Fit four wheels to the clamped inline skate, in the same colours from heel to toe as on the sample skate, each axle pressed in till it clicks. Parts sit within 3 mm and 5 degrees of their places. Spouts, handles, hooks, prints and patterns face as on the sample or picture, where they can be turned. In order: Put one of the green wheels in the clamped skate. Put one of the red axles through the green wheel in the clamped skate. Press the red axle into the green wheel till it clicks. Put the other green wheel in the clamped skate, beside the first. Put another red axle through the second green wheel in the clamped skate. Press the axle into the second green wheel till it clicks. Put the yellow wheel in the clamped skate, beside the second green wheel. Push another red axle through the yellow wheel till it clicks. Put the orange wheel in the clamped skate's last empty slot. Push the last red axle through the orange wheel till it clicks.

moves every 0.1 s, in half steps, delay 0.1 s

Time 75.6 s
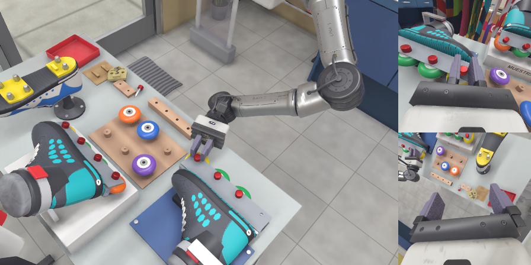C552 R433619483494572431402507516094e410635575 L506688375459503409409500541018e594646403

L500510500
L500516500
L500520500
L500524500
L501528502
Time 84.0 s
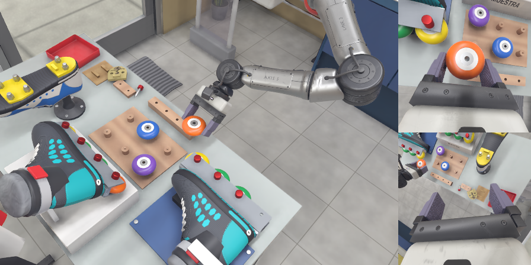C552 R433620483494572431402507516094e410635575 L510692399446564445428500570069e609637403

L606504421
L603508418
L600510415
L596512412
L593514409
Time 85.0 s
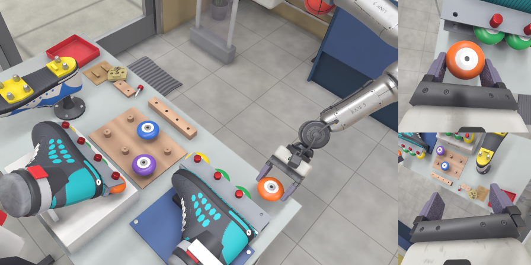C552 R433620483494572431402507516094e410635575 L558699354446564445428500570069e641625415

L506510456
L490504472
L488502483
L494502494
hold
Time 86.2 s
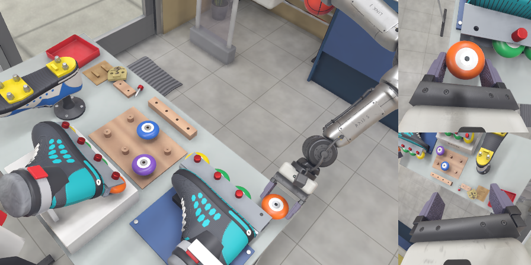C552 R433620483494572431402507516094e410635575 L557701346446564445428500570069e637627413

L494496494
L487496486
L480500479e476496485
L477500476
L477498476
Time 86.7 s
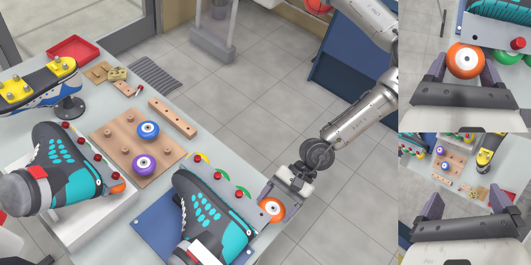C552 R433620483494572431402507516094e410635575 L553701342446564445428500570069e632626410

L483498482
L490498489
L496498495
hold
hold
L499498498500500500510
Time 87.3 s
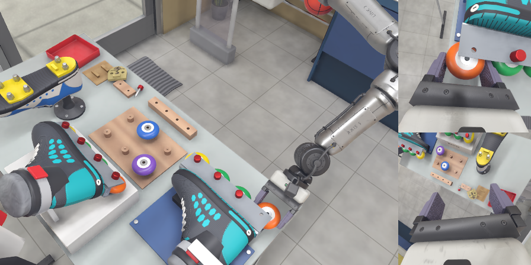C552 R433620483494572431402507516094e410635575 L551701340447564445428500570069e629626408

L499498498500500500505
hold
hold
L504502505
L510504511
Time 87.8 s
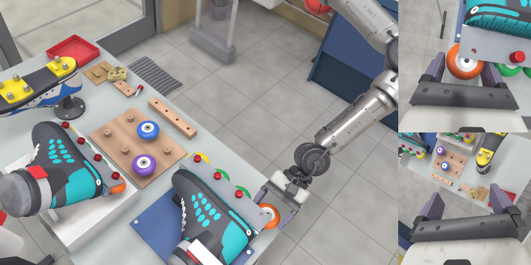C552 R433620483494572431402507516094e410635575 L551701340447564445428500570074e629626408

L519506519
L528510526
L529510528500500500476
L522506522
L513502513
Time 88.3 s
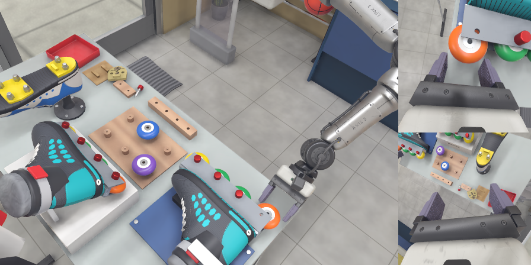C552 R433620483494572431402507516094e410635575 L557703346447564445428500570056e635627412

hold
hold
L496500499
L490500497
L485498494
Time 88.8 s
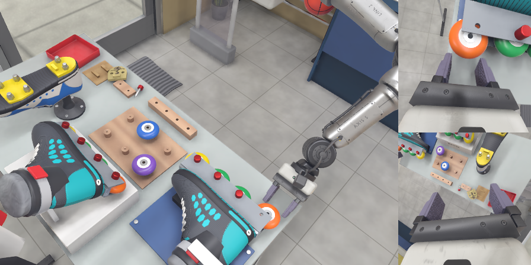C552 R433620483494572431402507516094e410635575 L557703346447564445428500570050e636627412

L483496493
L481496494
L484496495
L488498496
hold
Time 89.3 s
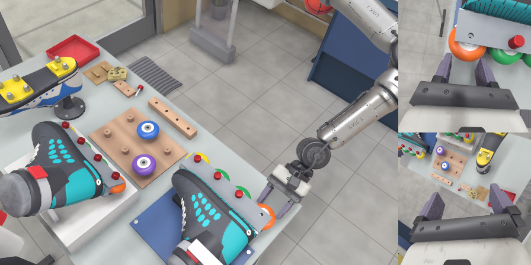C552 R433620483494572431402507516094e410635575 L553702345447564445428500570050e633627410

L497500499
hold
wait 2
L507496508
L515494518
L512492530508494504500
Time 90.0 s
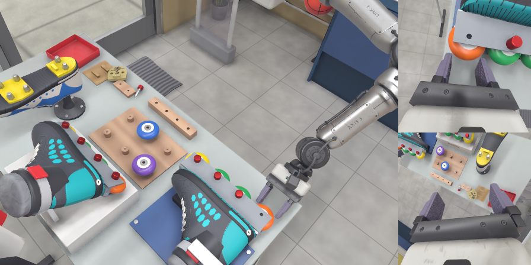C552 R433619483494572431402507516094e410635575 L554701346447564445428500570050e634627411

L500494542515486507482
L474494560526474514500
L452498576539462520500
L434498591549450525500
L425500600553442526500
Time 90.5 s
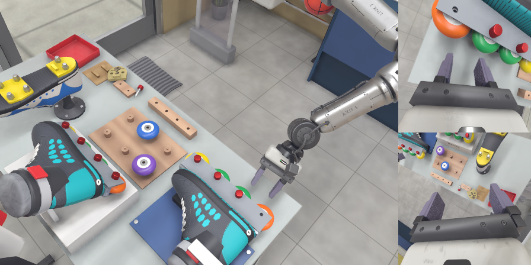C552 R433620483494572431402507516094e410635575 L546700363451572450414472543037e635627412

L421500603553436526500
L421500603553434524500
L421498601552432522500e433524472
L421500601550430521500
L418500600546428518500
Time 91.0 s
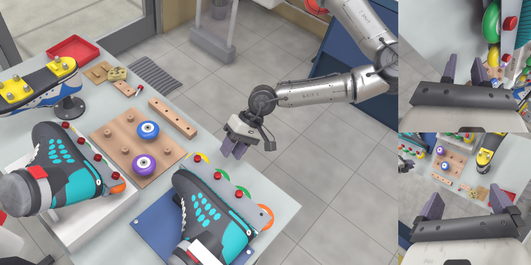C552 R433620483494572431402507516094e410635575 L525699391462584461420449469032e619634405

L419502602546426516500
L418500600543424515500
L418502600541422513500e390548494
L418504598537422510500
L417502596537420508500
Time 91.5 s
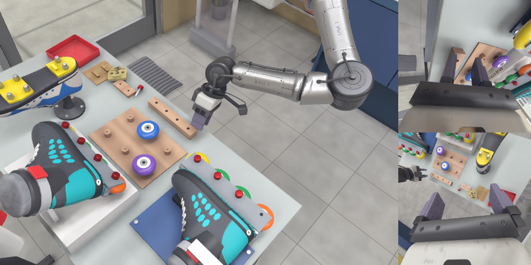C552 R433620483494572431402507516094e410635575 L503700417474593473470465411032e592647403

L417504596536420507500
L417504596533418503500
L415504597530416500500
L412504596527416499500e380548558
L412506596525416498500
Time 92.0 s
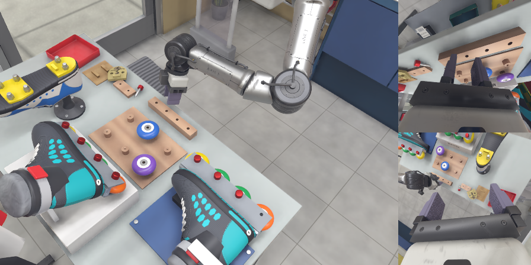C552 R433620483494572431402507516094e410635575 L481701443488598487542493410032e560663414

L416504593521416495500
L420504587519420493500
L427504578516430492500
L447508556511448494500
L466512535505464496500
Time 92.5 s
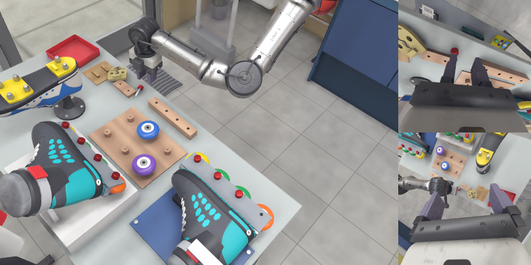C552 R432619483493572431402506516094e410635575 L461702465499600499589500454032e536671434

L484514516502482499500
L496516506
L500510500500500500500
hold
hold
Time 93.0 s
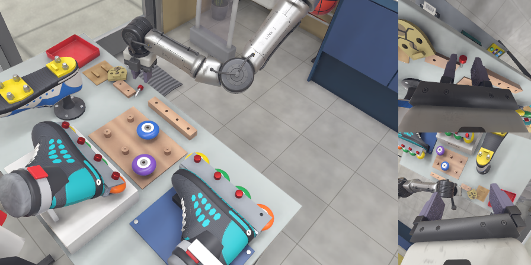C552 R433620483494572431402507516094e410635575 L459705467500600500592500462032e534672438

hold
hold
L500502500
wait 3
L499504503
L499510503
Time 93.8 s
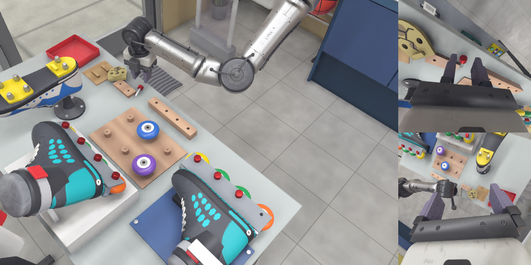C552 R433620483494572431402507516094e410635575 L459706467500600500592500462032e534673438

L499522503
L498530501
L500534500e505506502
L500534500
L500526500
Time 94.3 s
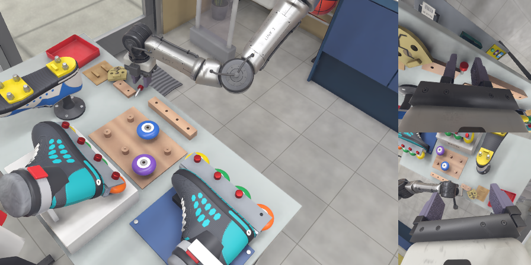C552 R433619483494572431402507516094e410635575 L458713467500600500592500462032e535674439

L501514502
L500506500
hold
hold
L500500500500500500468
hold
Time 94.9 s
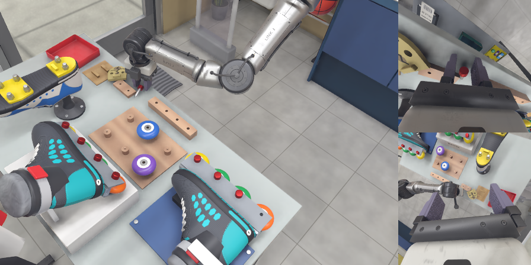C552 R433620483494572431402507516094e410635575 L459715467500600500592500462032e535675439

hold
hold
hold
hold
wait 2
L500488500
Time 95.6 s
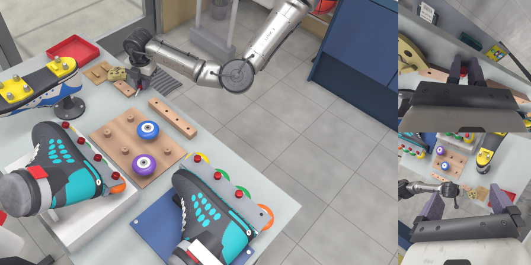C552 R433620483494572431402507516094e410635575 L459715467500600500592500462018e535675439

L500476500
L502460495498502501500
L508450487496508501500
L521452468492522503500
L534462446487536505500
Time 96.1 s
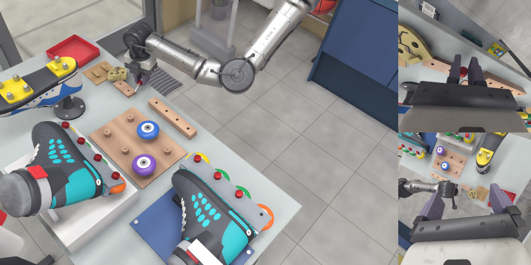C552 R433619483494572431402507516094e410635575 L460706465499600498591500457018e536672435

L550468419478552503500e552460425
L563470402471566502500e569448413
L570468391466572499500
L570468391463572498500
L570470391461572492500
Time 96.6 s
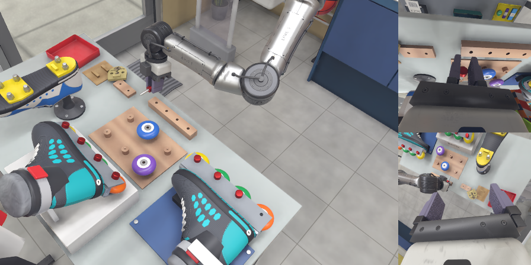C552 R433619483494572431402507516094e410635575 L475697442490597476556486418018e555659414

L570470391460570488500
L570470389458568483500e596428446
L572470389457566479500
L570470391456564477500
L571472393453562474500
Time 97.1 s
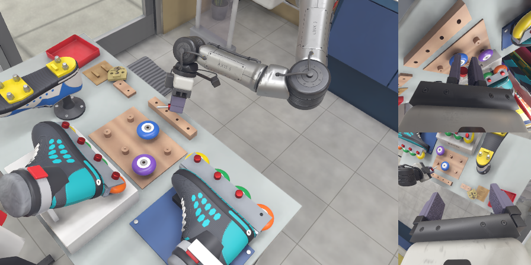C552 R433620483494572431402507516094e410635575 L493689412479585451495449414018e580641401

L570474391452560470500
L570474391450558466500e595446495
L572474390450554464500e592450502
L571474393449550463500
L571476393446546459500
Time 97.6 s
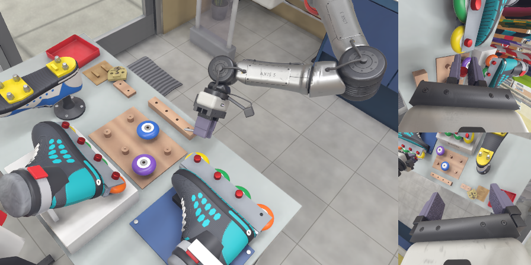C552 R433619483494572431402507516094e410635575 L512682384469565431441430460018e606628400

L571476393444544456500
L573478392444540454500
L573478392444536454500
L572480395443532452500e548482517
L568482398444526449500e537490515
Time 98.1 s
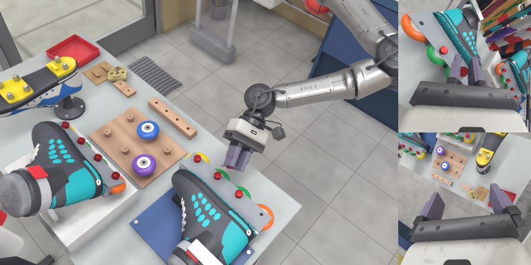C552 R433620483494572431402507516094e410635575 L531676355462540416412457519018e623623405

L560484411451520456500e525496510
L550492430460514465500
L530504453473508478500
L519520474485504486500
L506522492
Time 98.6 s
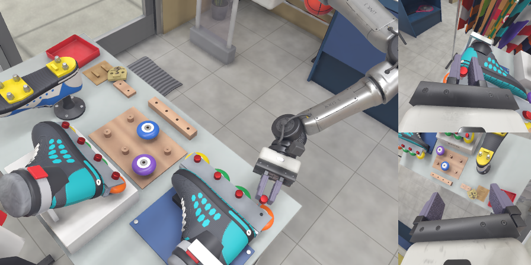C552 R433620483494572431402507516094e410635575 L544675336460521411409498541018e627624407

L501518497
R500500500 L500510500500500500500
L500504500
L500502500
hold
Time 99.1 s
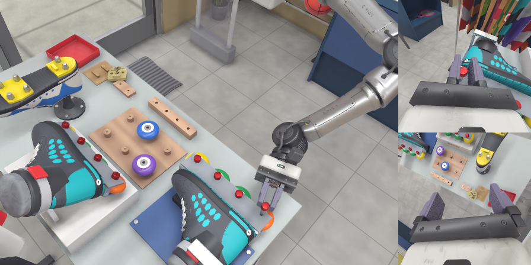C552 R433619483494572431402507516094e410635575 L545678335460520411409500541018e626625406

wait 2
L500502500
L498506501
L498510501
L500512500
L500512500
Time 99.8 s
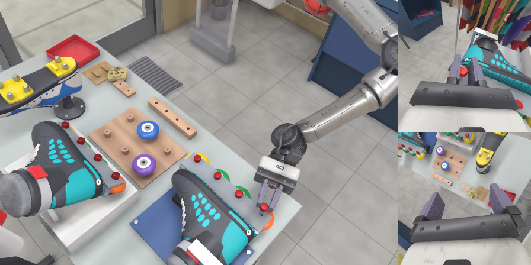C552 R433619483494572431402507516094e410635575 L544680335460520411409500541018e625626406

L503516501
L498514501
L498514501
L498512501
L500510500
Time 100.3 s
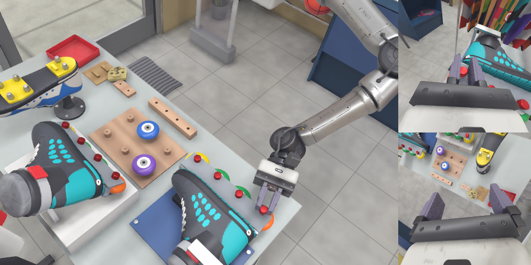C552 R433619483494572431402507516094e410635575 L545684335460520411409500541018e624627406

L500508500
hold
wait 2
L500502500
L500506500
L500510500
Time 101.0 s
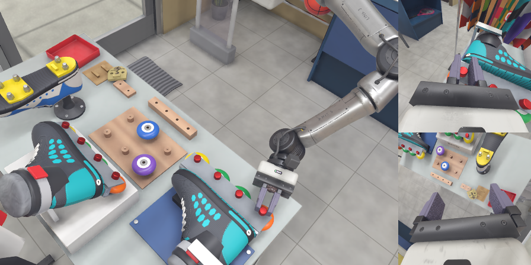C552 R433619483494572431402507516094e410635575 L545685335460520411409500541018e623628406

L500512500
L500510500
L500510500
L500510500
L498510501
